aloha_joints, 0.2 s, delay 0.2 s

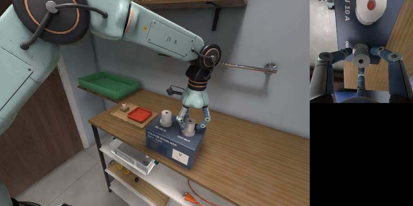R joints 51 31 72 10 70 -15, 369 -442 159, 0 1 -100, 78 -62 0, 51, tips 0 -34 146, 29 17 147, -29 17 147. Torso joints 144. Base. Camera -73 -426 486, 83 23 -50, 28 -96 2
[0.887, 0.547, 1.256, 0.172, 1.220, -0.269, 0.36, 0.000, -0.034, 0.146, 0.029, 0.017, 0.147, -0.029, 0.017, 0.147, 0.144, 0.000, 0.000, 0.000]

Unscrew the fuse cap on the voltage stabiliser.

[0.886, 0.549, 1.252, 0.170, 1.225, 0.609, 0.36, 0.000, -0.034, 0.146, 0.030, 0.017, 0.147, -0.029, 0.017, 0.147, 0.144, 0.000, 0.000, 0.000]
